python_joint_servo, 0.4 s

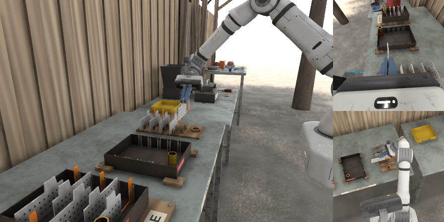R joints 13 41 93 52 77 44, 608 46 162, -9 80 -59, 99 10 0, 3. Torso joints 542. Base. Camera 291 877 372, 41 -87 -28, -90 -43 0
arm.servo_j([0.230, 0.722, 1.629, 0.899, 1.345, 0.764])
arm.gripper.move(0.003)
torso.move(0.542)
base.move(0.000, 0.000, 0.000)

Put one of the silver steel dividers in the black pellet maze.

arm.servo_j([0.061, 0.646, 1.770, 1.019, 1.216, 0.778])
arm.gripper.move(0.000)
